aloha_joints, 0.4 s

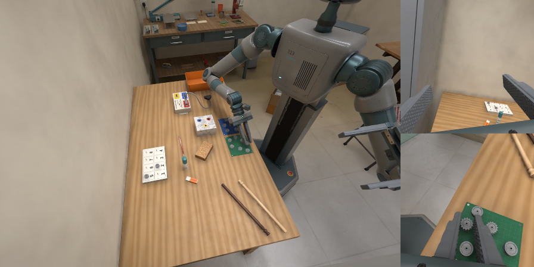R joints 22 43 -64 138 -139 59 -3, 342 -15 36, 13 69 -72, 98 -19 0, 23. L joints -1 42 51 144 -91 69 18, 457 379 452, 86 -50 -7, -45 -82 34, 128. Torso joints 738. Base. Camera 932 338 864, -38 -53 -76, -80 61 -2
[-0.017, 0.726, 0.892, 2.509, -1.581, 1.196, 0.322, 1.00, 0.388, 0.756, -1.117, 2.404, -2.418, 1.027, -0.048, 0.18, 0.738, 0.000, 0.000, 0.000]

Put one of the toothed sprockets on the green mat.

[-0.017, 0.726, 0.892, 2.509, -1.581, 1.196, 0.321, 1.00, 0.370, 0.754, -1.124, 2.379, -2.437, 1.004, -0.068, 0.29, 0.738, 0.000, 0.000, 0.000]
